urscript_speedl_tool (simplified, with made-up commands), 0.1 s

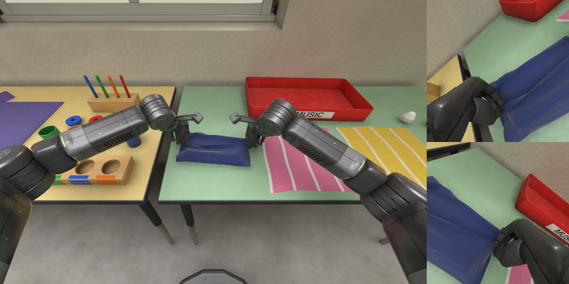R 132 483 424, -9 99 -11, 5 11 99, 0, tips 15 45 122, 21 56 125, 4 55 124, -13 52 122, -27 54 109. L -109 484 438, 5 99 -12, -12 -12 -99, 0, tips 15 -43 123, 21 -55 125, 4 -53 124, -12 -50 121, -28 -52 110. Base. Head 0 40. Camera 513, 0 74 68, 100 0 0

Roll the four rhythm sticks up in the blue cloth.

right: speedl(in_tool([0.000, 0.000, 0.000, -0.03, 0.00, -0.01]), a=5)
right: rq_move(255)
right: set_thumb([0.000, 0.000, 0.000])
right: set_index([0.000, 0.000, 0.000])
right: set_middle([0.000, 0.000, 0.000])
right: set_ring([0.000, 0.000, 0.000])
right: set_little([0.000, 0.000, 0.000])
left: speedl(in_tool([0.000, 0.000, 0.000, 0.00, 0.00, 0.00]), a=5)
left: rq_move(255)
left: set_thumb([0.000, 0.000, 0.000])
left: set_index([0.000, 0.000, 0.000])
left: set_middle([0.000, 0.000, 0.000])
left: set_ring([0.000, 0.000, 0.000])
left: set_little([0.000, 0.000, 0.000])
set_base([0.000, 0.000, 0.00])
set_head([0.00, 0.00])
